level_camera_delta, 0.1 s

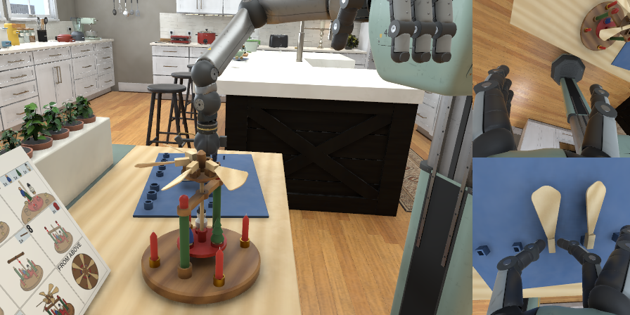R -75 449 1076, 0 100 6, -6 -6 100, 19, tips 0 -19 144, 23 102 129, 0 18 146, -23 102 129. L 154 14 438, 0 100 0, -27 0 96, 126, tips 0 76 145, 23 -74 147, 0 -74 147, -23 -74 147. Base. Camera 493, 1 34 94, 100 -3 0

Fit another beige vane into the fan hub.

R500502501500500500501t500499500i500500500m500501500r500500500 L500500500500500500500 B500500500
